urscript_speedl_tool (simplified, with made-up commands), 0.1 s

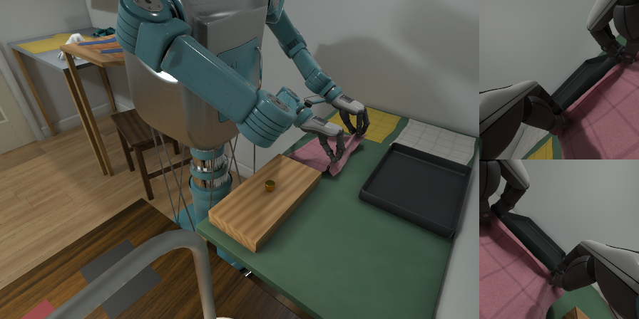R 280 495 667, 33 90 -28, 71 -44 -55, 0, tips 15 39 125, 20 50 126, 4 46 125. L 386 495 793, 33 90 -29, -64 44 63, 0, tips 13 -38 126, 17 -51 126, 4 -49 126. Base. Camera 552, 0 60 80, 100 1 0

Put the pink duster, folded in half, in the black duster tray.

right: speedl(in_tool([0.002, 0.030, 0.042, -0.45, -0.02, 0.01]), a=5)
right: rq_move(255)
right: set_thumb([0.000, 0.000, 0.000])
right: set_index([0.000, 0.000, 0.000])
right: set_middle([0.000, 0.000, 0.000])
left: speedl(in_tool([-0.004, -0.029, 0.043, 0.41, -0.05, 0.04]), a=5)
left: rq_move(255)
left: set_thumb([0.000, 0.000, 0.000])
left: set_index([0.000, 0.000, 0.000])
left: set_middle([0.000, 0.000, 0.000])
set_base([0.000, 0.000, 0.00])
